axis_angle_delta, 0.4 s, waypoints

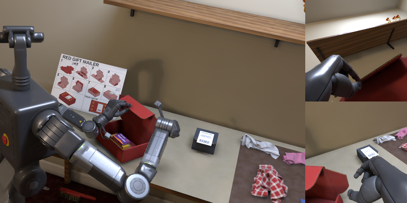R 555 -226 206, 13 67 -73, 98 -19 0, 18, tips 15 24 125, 15 70 126, 6 44 74, -10 40 66, -21 39 59. L 539 5 218, 99 -5 -13, -13 0 -99, 0, tips 15 -40 124, 16 -53 125, 7 -45 63, -10 -41 57, -21 -40 51. Base. Camera -494 -1154 1114, 63 61 -48, 74 -67 12

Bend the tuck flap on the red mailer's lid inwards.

right position: 0.1 0.0 0.0; gripper: 1.8; thumb: 0.0 0.0 0.0; index: 0.0 0.0 0.0; middle: 0.0 0.0 0.0; ring: 0.0 0.0 0.0; little: 0.0 0.0 0.0
left position: -0.4 0.0 0.5; rotation: 0.09 1.00 0.01 6.9; thumb: 0.1 -1.3 -0.5; index: 0.2 1.4 -0.5; middle: 0.0 0.0 0.0; ring: -0.1 -0.1 -0.1; little: 0.0 -0.1 0.0
base: 0.0 0.0 0.0
